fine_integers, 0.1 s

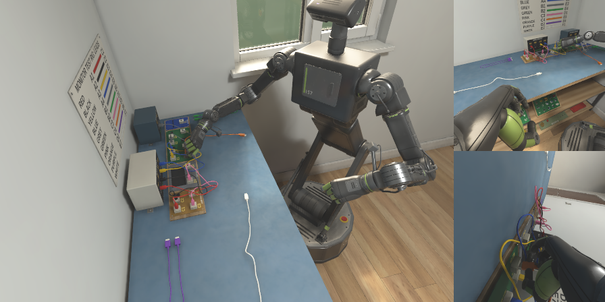R 550 -413 46, 76 -43 -50, 51 86 4, 4, tips 16 33 107, 22 58 109, 6 46 62, -10 44 55, -22 42 51. L 361 259 137, -29 -41 -86, -82 57 0, 15, tips 17 -26 107, 17 -68 108, 7 -44 74, -10 -40 66, -21 -39 60. Base. Camera 1031 528 898, -47 -60 -65, -74 67 -9
54991,-41255,4571,5791,20239,-2826,394,1601,3316,10674,2235,5845,10892,649,4575,6234,-992,4353,5495,-2182,4238,5056,36134,25925,13661,12316,-23507,3335,1528,1722,-2569,10667,1731,-6803,10802,652,-4391,7413,-1006,-4013,6619,-2148,-3874,5990,0,0,0

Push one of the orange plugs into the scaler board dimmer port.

54941,-41122,4110,5788,20270,-2836,0,1901,5018,9722,2125,4238,9841,655,4559,6152,-998,4357,5523,-2134,4236,5088,36147,25916,13656,12316,-23516,3349,1570,1732,-2540,10688,1778,-6820,10779,652,-4405,7348,-1009,-4018,6612,-2121,-3867,5995,-2,-7,4
